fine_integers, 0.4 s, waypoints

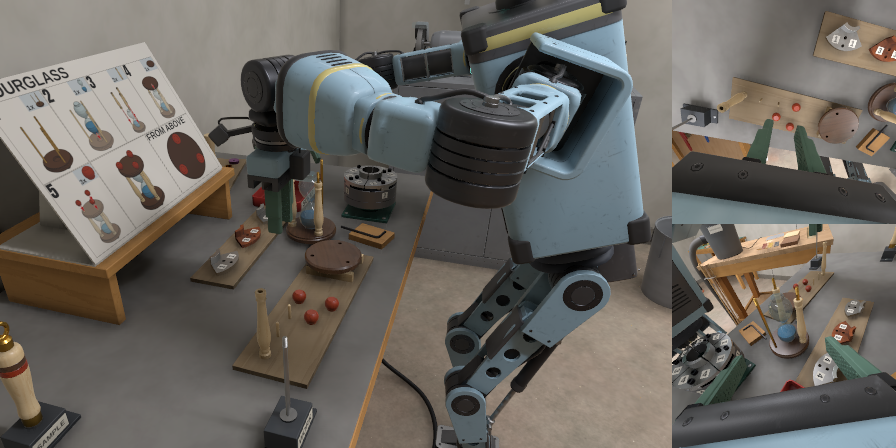R 514 17 131, -51 72 -47, 82 58 0, 110. L 420 409 189, 1 0 -100, -10 -99 0, 30. Base. Camera 198 1089 559, 17 -87 -47, -98 -20 1
51418,1722,13070,-9705,-18799,-5801,10966,42042,40867,18904,31335,-1635,133,3042,0,0,0

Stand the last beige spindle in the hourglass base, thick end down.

51388,1740,13101,-9702,-18801,-5798,10966,41938,50064,17687,31387,1635,109,3042,3,-18,1
